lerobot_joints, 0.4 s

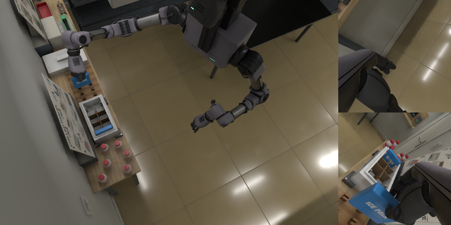R joints 32 47 86 76 -89 -68, 563 -479 1081, 28 -9 -96, 39 92 3, 17, tips 14 29 125, 22 61 126, 5 61 125, -12 42 56, -28 39 51. L joints -24 24 128 -150 85 150, 241 204 872, -22 25 -94, -67 66 33, 96, tips 15 12 123, 26 -105 124, 5 -106 125, -16 -106 122, -40 -102 103. Torso joints 527. Base. Camera 856 296 2369, -33 -18 -93, -63 77 7
{"right_j1.pos": 31.7, "right_j2.pos": 46.7, "right_j3.pos": 86.4, "right_j4.pos": 75.8, "right_j5.pos": -89.1, "right_j6.pos": -67.7, "right_grip.pos": 18, "right_thumb_x.pos": 14.4, "right_thumb_y.pos": 29.1, "right_thumb_z.pos": 124.6, "right_index_x.pos": 21.6, "right_index_y.pos": 60.6, "right_index_z.pos": 126.2, "right_middle_x.pos": 5.0, "right_middle_y.pos": 61.3, "right_middle_z.pos": 125.1, "right_ring_x.pos": -11.7, "right_ring_y.pos": 42.2, "right_ring_z.pos": 55.9, "right_little_x.pos": -27.6, "right_little_y.pos": 39.4, "right_little_z.pos": 51.4, "left_j1.pos": -23.9, "left_j2.pos": 23.8, "left_j3.pos": 128.2, "left_j4.pos": -150.3, "left_j5.pos": 85.3, "left_j6.pos": 149.9, "left_grip.pos": 100, "left_thumb_x.pos": 15.0, "left_thumb_y.pos": 12.0, "left_thumb_z.pos": 123.1, "left_index_x.pos": 25.9, "left_index_y.pos": -105.4, "left_index_z.pos": 124.4, "left_middle_x.pos": 5.0, "left_middle_y.pos": -106.2, "left_middle_z.pos": 125.3, "left_ring_x.pos": -16.1, "left_ring_y.pos": -106.3, "left_ring_z.pos": 121.7, "left_little_x.pos": -39.7, "left_little_y.pos": -102.0, "left_little_z.pos": 103.2, "t1.pos": 526.9, "forward.pos": 0.0, "left.pos": 0.0, "turn_left.pos": 0.0}

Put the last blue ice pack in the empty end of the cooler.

{"right_j1.pos": 36.2, "right_j2.pos": 33.0, "right_j3.pos": 90.3, "right_j4.pos": 62.3, "right_j5.pos": -94.1, "right_j6.pos": -61.8, "right_grip.pos": 2, "right_thumb_x.pos": 16.8, "right_thumb_y.pos": 48.7, "right_thumb_z.pos": 118.3, "right_index_x.pos": 20.6, "right_index_y.pos": 48.9, "right_index_z.pos": 122.2, "right_middle_x.pos": 5.0, "right_middle_y.pos": 54.6, "right_middle_z.pos": 121.9, "right_ring_x.pos": -11.5, "right_ring_y.pos": 41.8, "right_ring_z.pos": 56.5, "right_little_x.pos": -27.2, "right_little_y.pos": 39.0, "right_little_z.pos": 52.1, "left_j1.pos": -24.0, "left_j2.pos": 23.8, "left_j3.pos": 128.1, "left_j4.pos": -150.2, "left_j5.pos": 85.3, "left_j6.pos": 149.9, "left_grip.pos": 100, "left_thumb_x.pos": 15.0, "left_thumb_y.pos": 11.9, "left_thumb_z.pos": 123.1, "left_index_x.pos": 25.9, "left_index_y.pos": -105.4, "left_index_z.pos": 124.4, "left_middle_x.pos": 5.0, "left_middle_y.pos": -106.2, "left_middle_z.pos": 125.3, "left_ring_x.pos": -16.1, "left_ring_y.pos": -106.3, "left_ring_z.pos": 121.7, "left_little_x.pos": -39.7, "left_little_y.pos": -102.0, "left_little_z.pos": 103.2, "t1.pos": 527.0, "forward.pos": 0.3, "left.pos": -0.1, "turn_left.pos": 0.0}
